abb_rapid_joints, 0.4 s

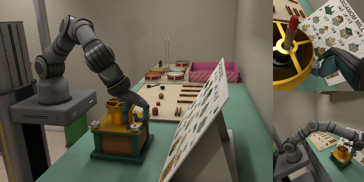R joints 21 49 -33 65 55 66 -82, 523 -291 915, -14 -5 -99, 94 32 -15, 14, tips 13 21 105, 13 59 105, 6 36 63. Torso joints 510. Base. Camera 710 -876 1203, -28 92 -29, 96 27 -6
MoveAbsJ [21.4,49.4,-32.8,64.7,55.3,65.9,-82.0], vmax, fine, tool0;
g_MoveTo 13.7;
Set_thumb [12.7,21.0,104.7];
Set_index [12.9,58.7,105.2];
Set_middle [5.5,36.1,62.6];
Set_torso [510.2];
Set_base [0.0,0.0,0.0];

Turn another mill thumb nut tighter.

MoveAbsJ [21.3,49.4,-32.8,64.8,55.3,65.8,-82.0], vmax, fine, tool0;
g_MoveTo 0.0;
Set_thumb [17.7,61.7,83.5];
Set_index [19.1,19.8,83.9];
Set_middle [5.6,36.1,57.6];
Set_base [0.0,0.1,0.0];
